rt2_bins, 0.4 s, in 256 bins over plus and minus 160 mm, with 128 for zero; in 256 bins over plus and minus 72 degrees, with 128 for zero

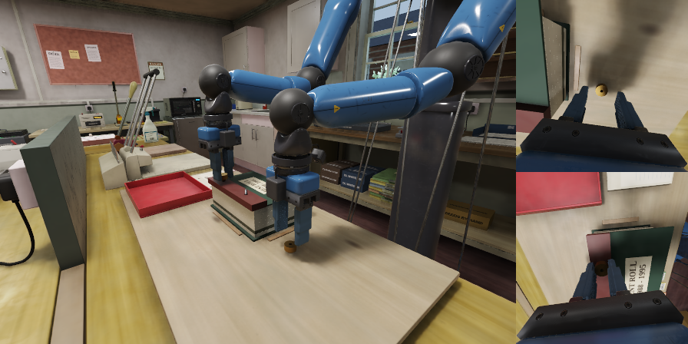R 584 -182 132, 0 0 -100, -99 -11 0, 24. L 557 53 71, 0 0 -100, 0 100 0, 50. Base. Camera 829 364 321, -52 -80 -30, -83 55 -3

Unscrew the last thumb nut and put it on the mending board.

0 128 128 131 129 128 203 206 128 128 128 128 128 128 121 128 128 128
